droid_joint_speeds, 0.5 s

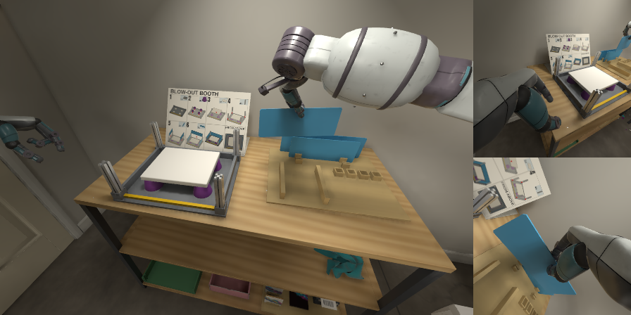R joints 128 49 -88 103 48 -96 42, 817 -325 277, 0 -53 -85, 100 -7 4, 0, tips 22 49 152, 30 69 154, 6 68 154. L joints 93 48 -25 49 94 -96 -23, 824 522 189, -28 -49 -82, -87 49 0, 25, tips 22 -26 154, 22 -90 155, 9 -54 93. Torso joints 405. Base. Head -9 36. Camera 233 -13 532, 80 -12 -59, -15 -99 0

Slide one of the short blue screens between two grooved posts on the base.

[0.03, -0.27, 0.06, -0.01, 0.08, 0.15, -0.17, 1.00, 0.000, 0.000, 0.000, -0.002, -0.002, -0.002, 0.000, 0.000, 0.000, -0.01, 0.00, 0.00, 0.00, 0.00, 0.00, -0.01, 0.79, 0.000, 0.000, 0.000, 0.000, 0.000, 0.000, 0.000, 0.000, 0.000, 0.004, 0.000, 0.000, 0.000, 0.00, 0.00]
